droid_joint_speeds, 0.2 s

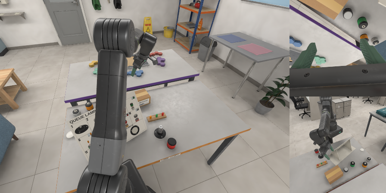R joints 39 48 52 23 74 103, 583 -396 355, 34 22 -92, -54 84 0, 86. Torso joints 528. Base. Head -31 43. Camera -97 -46 835, 62 -38 -68, -52 -85 0

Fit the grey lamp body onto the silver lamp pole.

[-0.31, 0.08, 0.13, -0.08, -0.02, -0.45, 0.22, 0.000, 0.000, 0.000, 0.00, 0.00, 0.00]
